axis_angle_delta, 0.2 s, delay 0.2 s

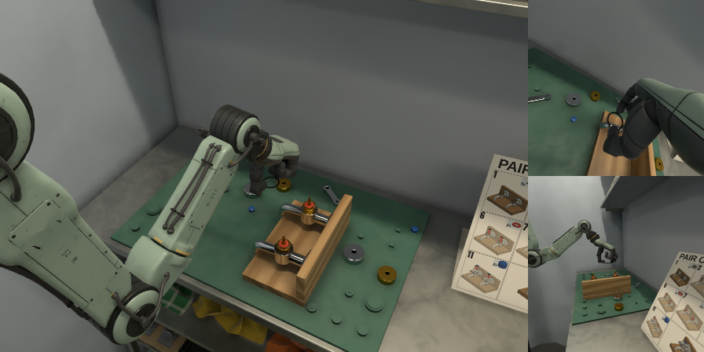R 579 34 155, -1 1 -100, 100 1 -1, 19, tips 23 30 129, 23 82 131, 8 54 75, -13 51 67. Base. Camera 7 -443 841, 56 49 -66, 64 -77 -3

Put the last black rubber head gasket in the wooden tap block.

position: 3.3 -6.4 -1.2; rotation: -0.76 -0.49 -0.43 0.5; gripper: 0.4; thumb: 0.0 0.3 -0.1; index: 0.1 -0.5 -0.2; middle: 0.0 -0.1 0.1; ring: 0.0 -0.1 0.1
base: 0.0 0.0 0.0
